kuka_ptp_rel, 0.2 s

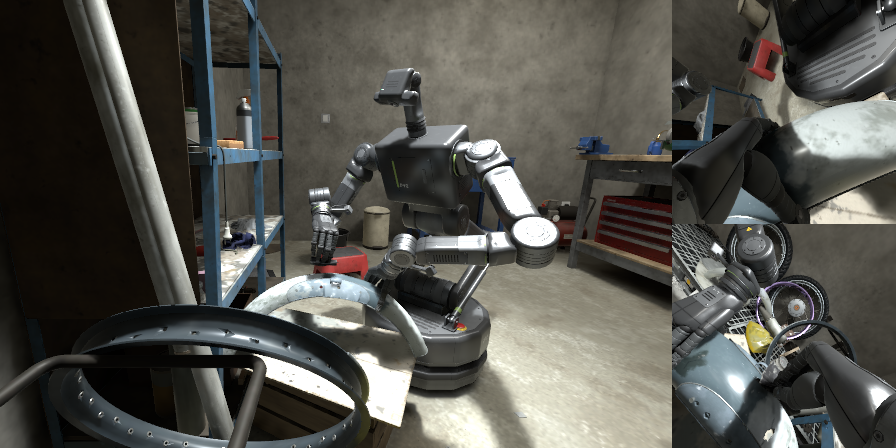R joints 42 26 -25 124 -135 71 156, 528 -69 559, 28 12 -95, 43 87 24, 0, tips 15 38 125, 21 50 126, 5 49 126, -12 47 121, -28 49 109. L joints 72 40 -81 109 -102 54 94, 422 42 423, 32 -21 -92, 72 69 9, 96, tips 15 20 118, 21 -111 121, 4 -112 122, -12 -112 118, -28 -107 101. Torso joints 29. Camera 1162 565 869, -71 -67 -22, -69 72 2

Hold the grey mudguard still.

R: PTP_REL {A1 -0.29, A2 -0.02, A3 -0.07, A4 -0.14, A5 -0.14, A6 -0.32, A7 -0.20}
R: GRIP(0.1)
L: SET_index({index_x 0.0, index_y 0.9, index_z 0.7})
L: SET_ring({ring_x 0.0, ring_y 1.1, ring_z -0.1})
